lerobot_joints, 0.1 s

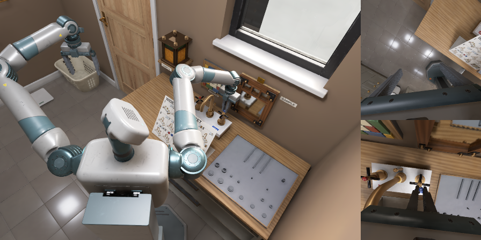R joints 102 -10 115 86 76 69 152, 629 -482 213, -1 0 -100, -67 -74 0, 14. L joints 129 45 -112 89 -63 98 -139, 605 323 514, 0 0 -100, 0 -100 0, 128. Torso joints 822. Base. Camera -328 -185 1279, 63 -1 -78, 2 -100 2
{"right_j1.pos": 101.7, "right_j2.pos": -9.8, "right_j3.pos": 115.0, "right_j4.pos": 85.9, "right_j5.pos": 75.9, "right_j6.pos": 68.5, "right_j7.pos": 151.5, "right_grip.pos": 11, "left_j1.pos": 129.4, "left_j2.pos": 44.5, "left_j3.pos": -111.7, "left_j4.pos": 89.2, "left_j5.pos": -63.0, "left_j6.pos": 97.6, "left_j7.pos": -138.8, "left_grip.pos": 100, "t1.pos": 822.3, "forward.pos": 0.0, "left.pos": 0.0, "turn_left.pos": 0.0}

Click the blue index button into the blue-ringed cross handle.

{"right_j1.pos": 100.2, "right_j2.pos": -9.6, "right_j3.pos": 115.7, "right_j4.pos": 84.6, "right_j5.pos": 77.1, "right_j6.pos": 67.6, "right_j7.pos": 151.2, "right_grip.pos": 0, "left_j1.pos": 129.5, "left_j2.pos": 44.6, "left_j3.pos": -111.7, "left_j4.pos": 89.2, "left_j5.pos": -63.0, "left_j6.pos": 97.6, "left_j7.pos": -138.8, "left_grip.pos": 100, "t1.pos": 822.4, "forward.pos": -0.1, "left.pos": 0.1, "turn_left.pos": 0.0}
